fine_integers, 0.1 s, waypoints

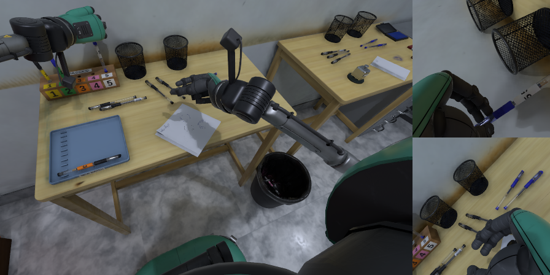R 506 -139 898, 52 75 -41, 69 -65 -33, 20, tips 15 29 125, 24 64 126, 6 64 125, -10 41 66, -21 39 60. L 806 32 926, 95 9 -29, -7 100 5, 6, tips 16 -36 124, 24 -57 125, 7 -56 126, -10 -43 56, -22 -42 51. Base. Head -24 46. Camera 151 -33 1227, 49 -28 -83, -40 -91 8
50640,-13891,89834,-20917,-6472,-11105,2022,1500,2887,12463,2354,6431,12571,597,6387,12547,-966,4050,6578,-2108,3867,5977,80604,3229,92624,-368,18682,961,577,1576,-3553,12450,2431,-5665,12540,674,-5595,12554,-1033,-4298,5564,-2196,-4167,5088,0,0,0,-4183,8050

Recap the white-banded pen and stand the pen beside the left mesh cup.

50682,-13798,89799,-20973,-6372,-11153,2029,1476,2876,12462,2451,6462,12566,594,6392,12544,-971,4055,6576,-2083,3860,5983,81241,3197,92057,-372,18680,966,0,1695,-4561,12144,2328,-5156,12400,579,-5014,12255,-1067,-4248,5591,-2111,-4035,5224,-12,-33,-5,-4173,8027
